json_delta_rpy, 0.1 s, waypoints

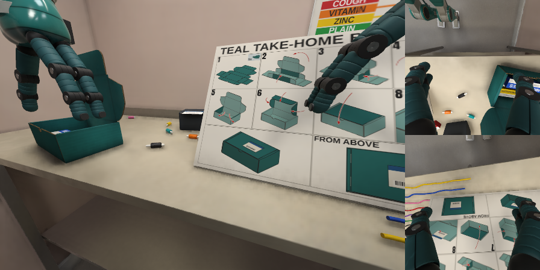R 388 -110 148, 13 1 -99, 1 100 1, 126, tips 0 -83 141, 12 82 142, -12 81 142. L 305 332 133, -5 1 -100, -1 100 1, 126, tips 0 83 141, 12 -82 142, -12 -82 142. Base. Head 22 19. Camera 191 35 162, 88 35 -32, 37 -93 0

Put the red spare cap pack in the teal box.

{"right": {"position": {"x": 0.2, "y": 0.0, "z": -0.2}, "rotation": {"roll": -0.1, "pitch": -0.3, "yaw": -0.9}, "thumb": {"thumb_x": 0.0, "thumb_y": -0.8, "thumb_z": -0.5}, "index": {"index_x": 0.0, "index_y": -0.3, "index_z": 0.4}, "middle": {"middle_x": 0.0, "middle_y": -0.8, "middle_z": 0.0}}, "left": {"position": {"x": 0.3, "y": -1.0, "z": -0.5}, "thumb": {"thumb_x": 0.0, "thumb_y": 0.4, "thumb_z": -0.2}, "index": {"index_x": 0.0, "index_y": -1.0, "index_z": 0.1}, "middle": {"middle_x": 0.0, "middle_y": -0.1, "middle_z": -0.1}}, "base": {"forward": 0.0, "left": 0.1, "turn_left": 0.0}, "head": {"pan": -0.2, "tilt": 0.0}}
